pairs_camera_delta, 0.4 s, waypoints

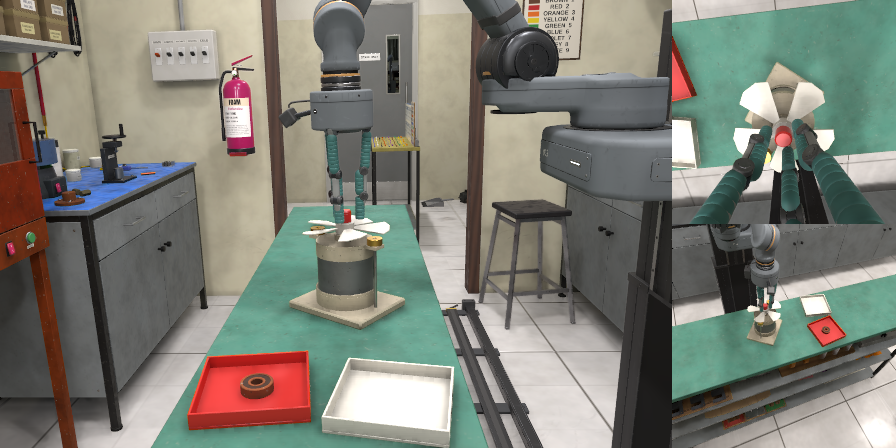R 16 -21 915, 4 97 24, -55 -18 81, 32. Base. Camera 1232, -3 -97 -24

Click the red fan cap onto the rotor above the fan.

position x=-1 y=-5 z=-1 | base forward=+0 left=+0 turn_left=+0.0
